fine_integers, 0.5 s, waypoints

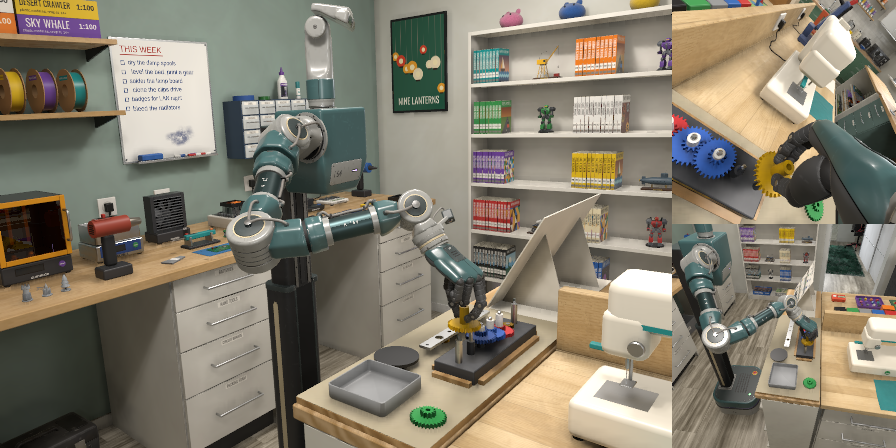R 548 -220 146, -1 -1 -100, 100 -9 -1, 11, tips 16 35 124, 23 60 125, 6 61 125, -10 43 56, -22 42 51. Base. Camera 990 -1192 550, -59 78 -20, 80 60 -5
54808,-21979,14596,-23172,-21197,170,1070,1551,3480,12354,2348,6022,12472,601,6078,12486,-1045,4311,5569,-2207,4180,5095,0,0,0

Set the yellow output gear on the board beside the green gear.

55682,-29640,8929,-23179,-21189,151,0,1551,4480,12054,2280,5661,12366,601,5478,12286,-1067,4345,5546,-2167,4175,5093,0,5,-1
